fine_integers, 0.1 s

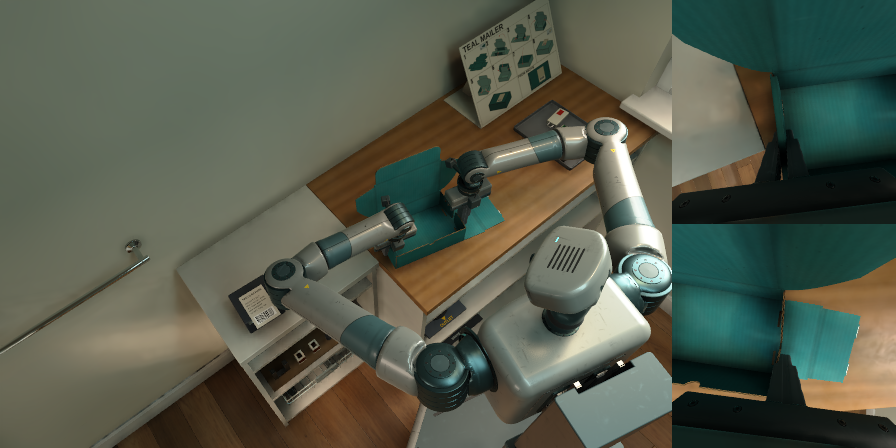R 548 -130 42, 0 0 -100, 1 -100 0, 0. L 566 117 17, 23 0 -97, 1 -100 0, 9. Base. Camera -187 477 1455, 53 -15 -84, -39 -92 -9
54831,-13014,4242,31412,144,-52,0,56625,11670,1698,-31175,-132,-3620,920,0,0,0

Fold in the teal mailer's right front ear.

55144,-9812,4156,31441,132,5,18,56704,11520,148,-31191,-160,-3501,672,0,1,1
